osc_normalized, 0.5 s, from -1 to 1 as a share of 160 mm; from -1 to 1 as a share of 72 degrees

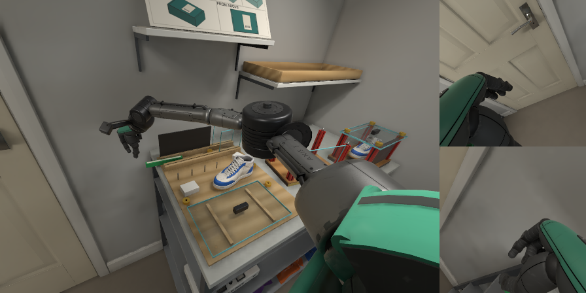R 719 -210 110, 6 -5 -100, 98 20 5, 14, tips 15 26 124, 15 66 125, 6 43 74, -10 40 66, -22 39 59. L 445 285 371, 0 1 -100, -100 0 0, 96, tips 15 12 123, 21 -106 124, 4 -106 125, -13 -107 122, -28 -104 102. Base. Head -42 26. Camera 128 -61 492, 61 -60 -52, -66 -75 9

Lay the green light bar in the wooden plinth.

[0.057, -0.322, 0.082, -0.103, 0.000, -0.251, 0.70, 0.000, 0.000, 0.000, 0.000, 0.000, 0.000, 0.000, 0.000, 0.000, 0.000, 0.000, 0.000, 0.000, 0.000, 0.000, 0.000, 0.000, 0.000, 0.000, 0.000, 0.000, -1.00, 0.000, 0.000, 0.000, 0.000, 0.000, 0.000, 0.000, 0.000, 0.000, 0.000, 0.000, 0.000, 0.000, 0.000, 0.000, 0.000, 0.000, 0.000, 0.000, 0.000]
